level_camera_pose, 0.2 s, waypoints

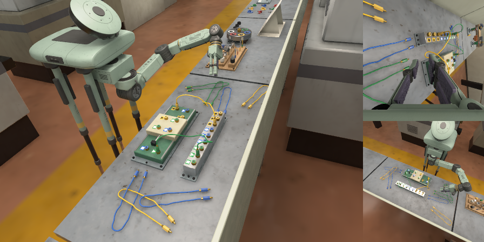R 127 694 1272, -12 69 -72, -49 -67 -55, 24. Base. Camera 893, -6 63 77, 100 9 0
R532673568488569428451433445024 B500500500

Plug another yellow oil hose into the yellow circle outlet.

R538677566488571430465431436024
